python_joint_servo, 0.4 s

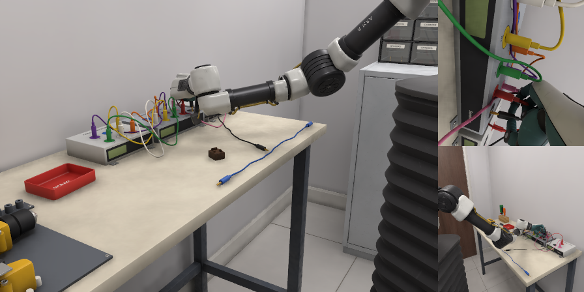R joints 16 39 59 -34 -73 22, 347 -721 80, -62 -65 -44, 71 -70 3, 0, tips 14 35 106, 20 55 109, 7 46 63, -10 43 56, -22 42 51. Torso joints 362. Base. Camera 871 495 390, -43 -84 -33, -89 46 -1
arm.servo_j([0.288, 0.680, 1.038, -0.602, -1.278, 0.380])
arm.gripper.move(0.000)
arm.move_thumb(0.014, 0.035, 0.106)
arm.move_index(0.020, 0.055, 0.109)
arm.move_middle(0.007, 0.046, 0.063)
arm.move_ring(-0.010, 0.043, 0.056)
arm.move_little(-0.022, 0.042, 0.051)
torso.move(0.362)
base.move(0.000, 0.000, 0.000)

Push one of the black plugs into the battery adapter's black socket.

arm.servo_j([0.268, 0.701, 1.066, -0.604, -1.289, 0.414])
arm.move_thumb(0.019, 0.049, 0.099)
arm.move_index(0.022, 0.042, 0.100)
arm.move_ring(-0.011, 0.043, 0.056)
